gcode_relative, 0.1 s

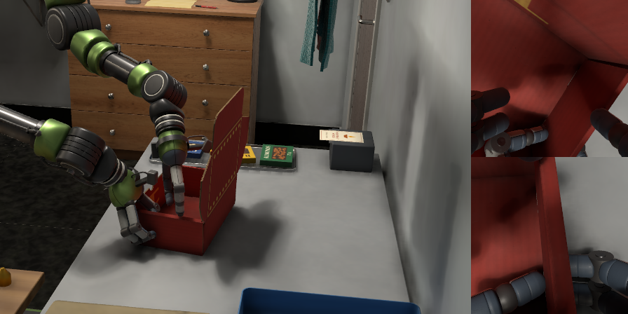R 461 -205 800, 52 -14 -84, -17 -98 6, 8, tips 0 -11 127, 12 14 130, -12 14 130. L 504 -170 862, 13 -18 -98, 32 -92 21, 66, tips 0 43 141, 12 -41 143, -12 -41 143. Camera 769 -1384 1486, -11 92 -38, 99 14 3

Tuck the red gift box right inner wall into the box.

T1 G91 G1 X0.4 Y0.0 Z-0.5 A0.2 B-0.1 C-0.1 S0.0
T1 M100 (thumb) 0.0 2.6 -1.5
T1 M100 (index) 0.0 -2.1 -1.1
T1 M100 (middle) 0.0 -2.2 -1.2
T2 G91 G1 X0.2 Y-0.1 Z2.9 A0.0 B0.0 C0.0 S70.3
